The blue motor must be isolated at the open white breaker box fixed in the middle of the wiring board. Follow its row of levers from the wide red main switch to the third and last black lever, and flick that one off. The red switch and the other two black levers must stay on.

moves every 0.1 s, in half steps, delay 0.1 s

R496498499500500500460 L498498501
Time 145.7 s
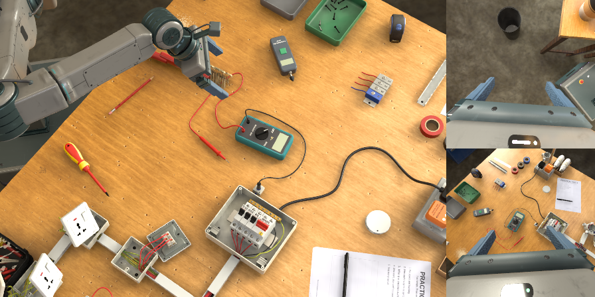C565 R498865468554584500511493401110e390819421 L497940715525596486443503418110e405922695

R506508492500504500460
R520524477502510499460
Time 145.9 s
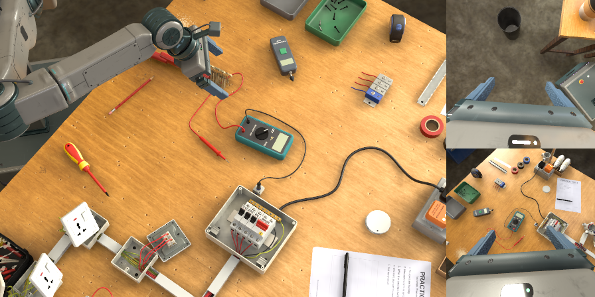C565 R498865468554584500510493401110e390819421 L497940715525596486443503418110e405922695

R539550456501518497500
R551574436501526497500
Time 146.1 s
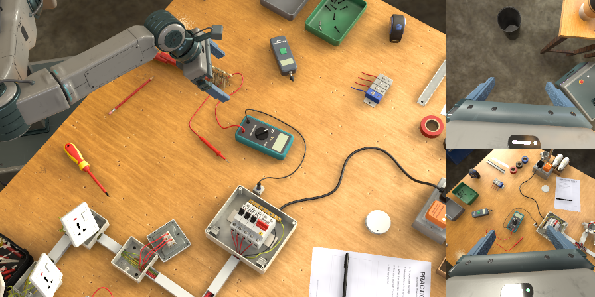C565 R500867466554584499508494401109e391819421 L497940715525596486443503418110e405922695

R555594422501532497460
R551602410501536497460
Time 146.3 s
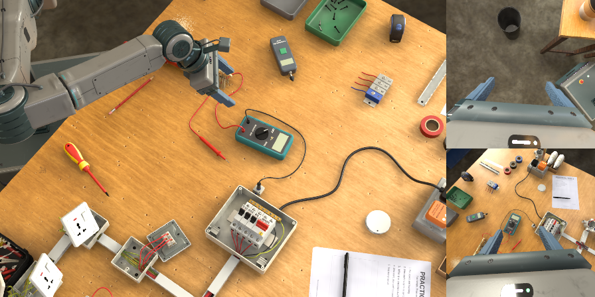C565 R504873461555584495500494400067e394821420 L497940715525596486443503418110e405922695

R542608407503536495460
R531612406503536495461
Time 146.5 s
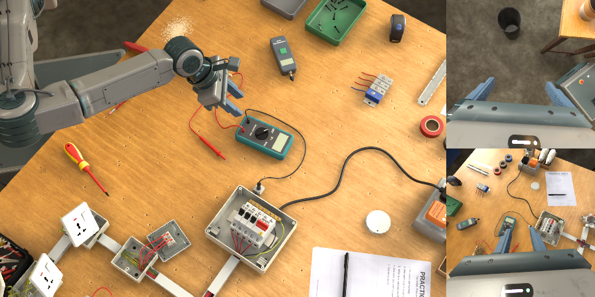C565 R509882454554583491491495401028e397824420 L497940715525596486443503418110e405922695

R521618407503536495500
R515620409501538497500
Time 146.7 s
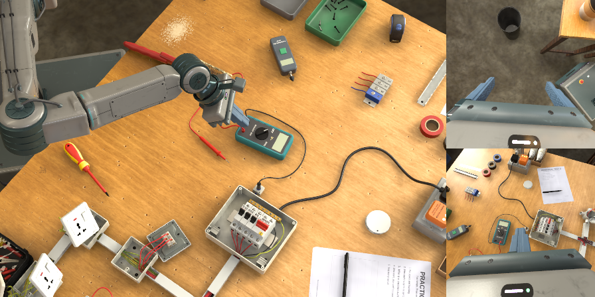C565 R512891447554583486481496402000e399830418 L497940715525596486443503418110e405922695

R506624414501538497500
R500626420501538497500
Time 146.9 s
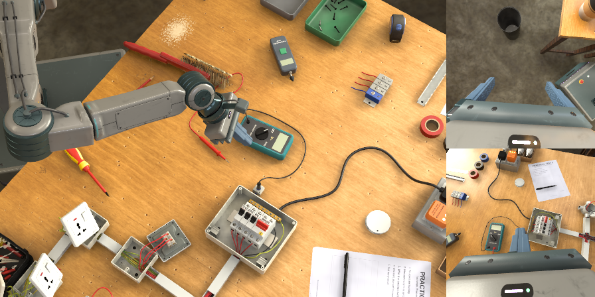C565 R513901439553583481471497404000e401835418 L497939714525596486443503418110e405922695

R492628427501536497500
R487632433503536497500
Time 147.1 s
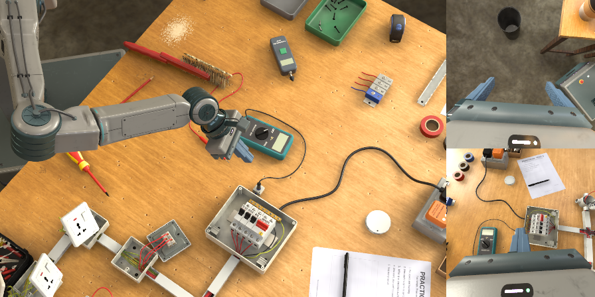C565 R514911433552582476461498408000e403836418 L497940715525596486443503418110e405922695

R484624444501534497500
R485610459501530497500
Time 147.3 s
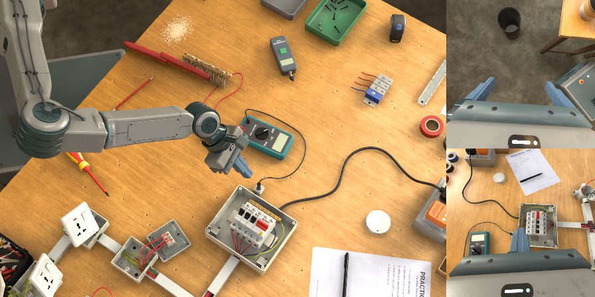C565 R513922427550582472452499412000e407835419 L497940715525596486443503418110e405922695

R488586475501520497500
R489562485
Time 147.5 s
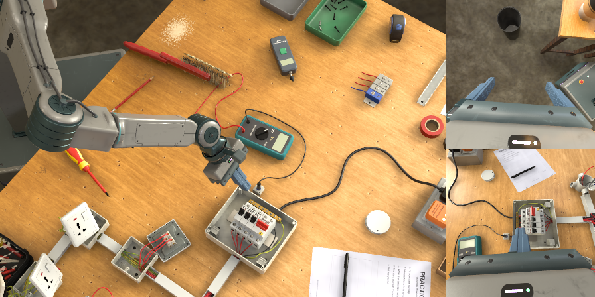C565 R512931424548582468445499416000e413833422 L497940714525596486443503418110e405922695

R491538492
hold
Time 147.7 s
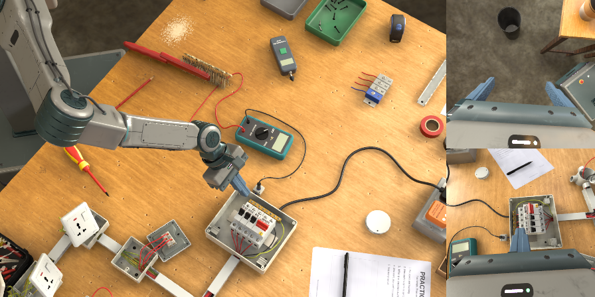C565 R511937423547582467443500418000e418833425 L497940715525596486443503418110e405922695

hold
hold
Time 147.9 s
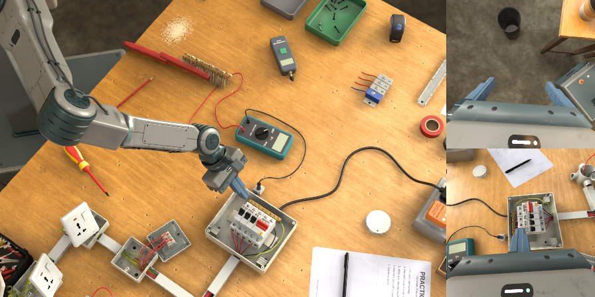C565 R511938423547582467443500418000e419833425 L497940714525596486443503418110e405922695

hold
R496496501
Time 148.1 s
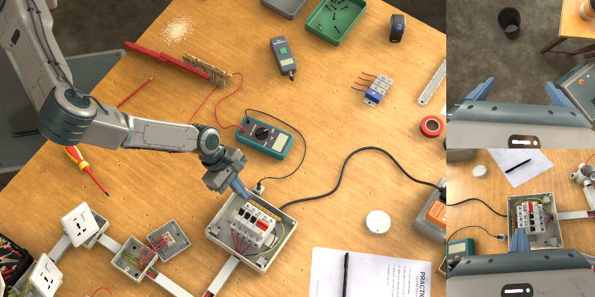C565 R511938423547582467443500418000e419833425 L497940715525596486443503418110e405922695

hold
R499506498500502500500
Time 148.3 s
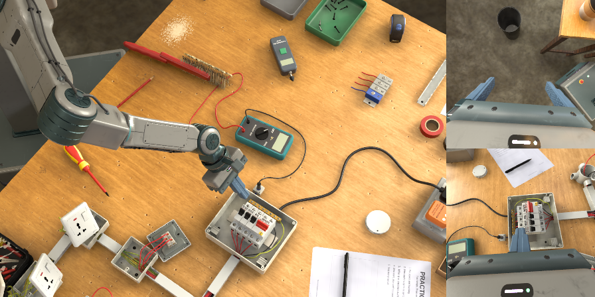C565 R511938423547582467443500418000e419833425 L497940715525596486443503418110e405922695

R504518492
R507530489
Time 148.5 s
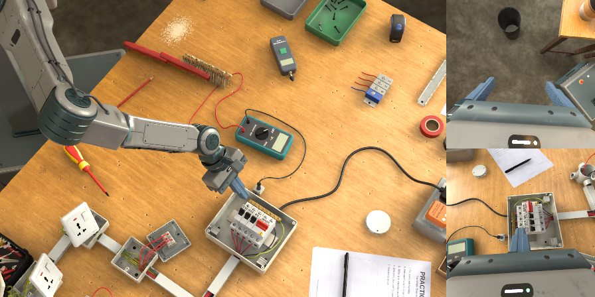C565 R511939422547582467442500418000e419833425 L497940714525596486443503418110e405922695

R507536487
R501532485
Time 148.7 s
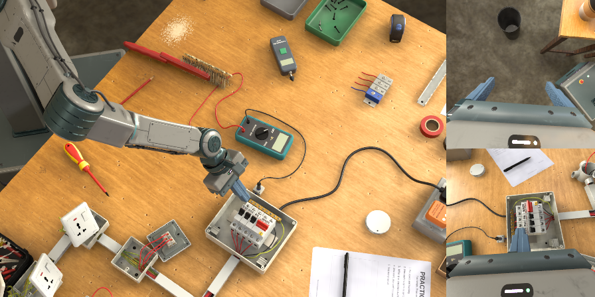C565 R512941421547582467442500419000e423832427 L497940715525596486443503418110e405922695

R495520483
R487508479
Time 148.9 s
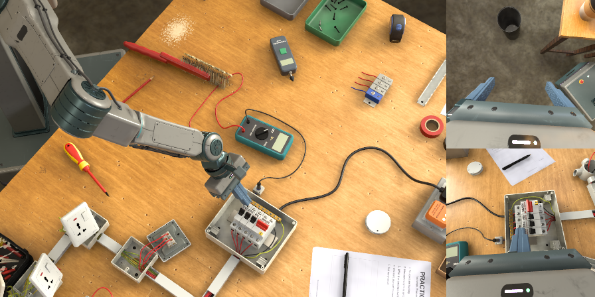C565 R513944420547582467442500419000e426832429 L497940715525596486443502418110e405922695

R481502474
R476498472
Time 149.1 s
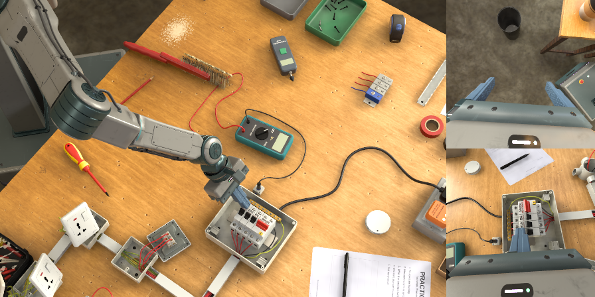C565 R512945418547582467442500418000e425833428 L497940715525596486443503418110e405922695

R473498469
R473498469498502501500
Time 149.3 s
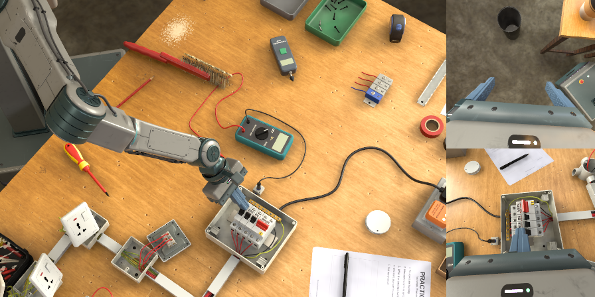C565 R511945418548582468443501418000e423834426 L497940715525596486443502418110e404922695

R475500468
R476502472
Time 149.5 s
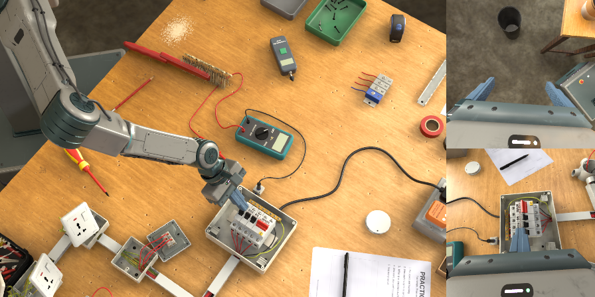C565 R510945417548582468443501418000e419837424 L497941716524596485443502418110e404922696

hold
hold
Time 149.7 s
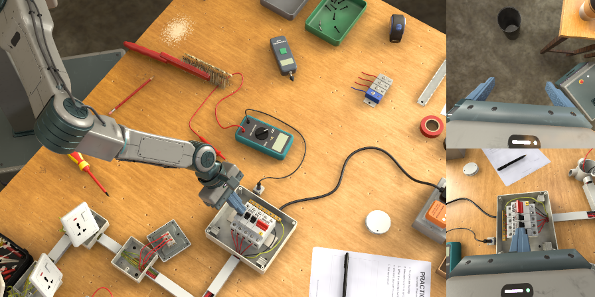C565 R509945415548582468443502418000e417838423 L497940715525596486443502418110e405923695

R488502487
hold
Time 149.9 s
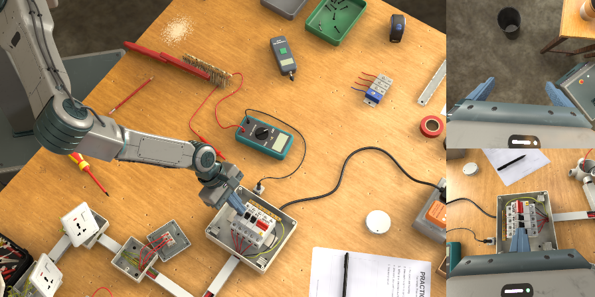C565 R509945415548582468443502418000e416839422 L497940715524596485443502418110e405923695

R493494492
R497480499
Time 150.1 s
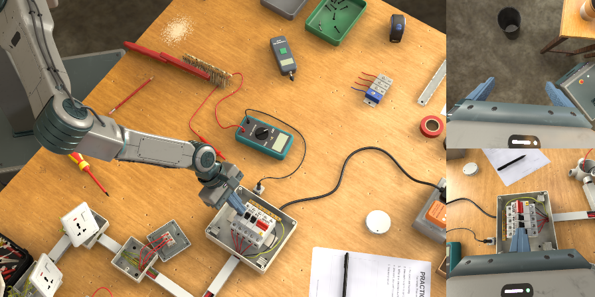C565 R509945415548582468443502418000e416839422 L497940715524596485443502418110e405922695

R501462502
R503442501497502503540
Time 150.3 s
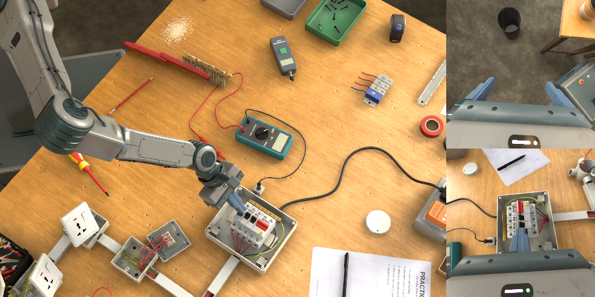C565 R509943415547582467442501418000e415838422 L497940714524596486443502418110e405923695

R505422509498502501540
R512404519498500501540
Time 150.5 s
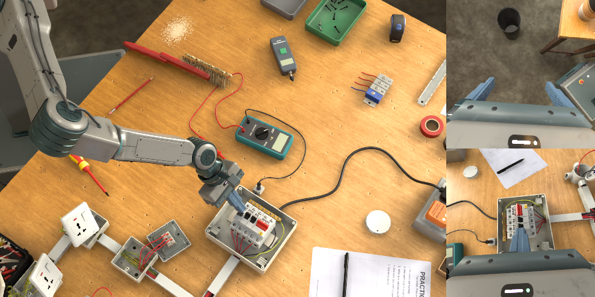C565 R509940415547582467442501419000e414838421 L497939714525596486442503418110e405922695

R516390531498500501540
R518384536500500500540
